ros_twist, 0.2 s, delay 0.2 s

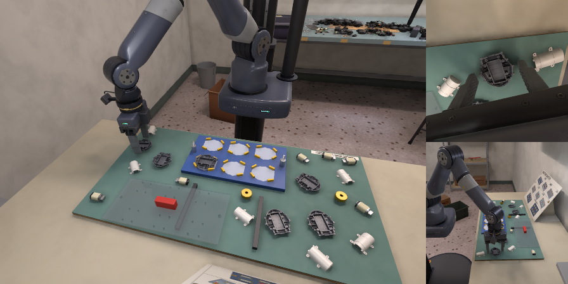R 469 -270 32, 1 1 -100, -98 -19 -1, 69. Base. Camera 938 105 476, -74 -22 -63, -27 96 -3

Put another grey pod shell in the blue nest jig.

twist: {linear: {x: -0.002, y: 0.002, z: -0.001}, angular: {x: 0.00, y: 0.00, z: 0.00}}
gripper: {position: 0.069}
cmd_vel: {linear: {x: 0.000, y: 0.000}, angular: {z: 0.00}}
